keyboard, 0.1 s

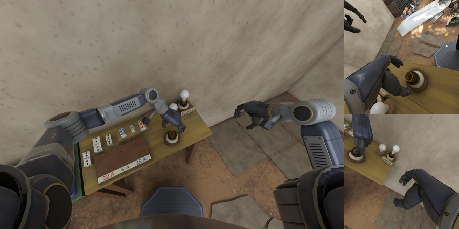R 308 495 304, 0 100 0, -42 0 91, 50, tips 15 14 124, 24 79 125, 6 79 126, -10 40 66, -21 39 60. L 2 629 336, -1 100 0, -94 -1 33, 74, tips 16 -2 124, 23 -91 126, 6 -91 125, -10 -40 66, -22 -39 59. Base. Head 0 55. Camera 738, 0 83 56, 100 0 0

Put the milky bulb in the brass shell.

R> x1 L> d1 r2 w6 q4
